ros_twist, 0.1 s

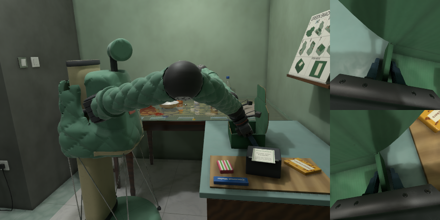R 799 -110 24, 50 -1 -87, -2 -100 0, 30. L 799 114 24, 50 0 -87, -1 -100 0, 31. Base. Camera 601 -1214 463, -21 95 -23, 98 20 -6

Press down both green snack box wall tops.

right_twist: {linear: {x: 0.006, y: -0.002, z: 0.104}, angular: {x: 0.00, y: 0.00, z: 0.00}}
right_gripper: {position: 0.030}
left_twist: {linear: {x: -0.007, y: 0.000, z: 0.103}, angular: {x: 0.00, y: 0.00, z: 0.00}}
left_gripper: {position: 0.031}
cmd_vel: {linear: {x: 0.000, y: 0.000}, angular: {z: 0.00}}
